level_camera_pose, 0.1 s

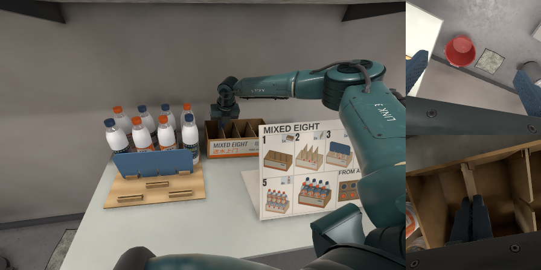R 83 400 558, -2 96 26, 100 0 8, 2. L -457 185 -3, 0 100 0, -93 0 -36, 110. Base. Head -21 39. Camera 514, 0 63 78, 100 0 0
R521600389498596526600500508002 L386546249500600500407500464110 B500500500 E500500

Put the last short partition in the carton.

R521604390498596526600500508000
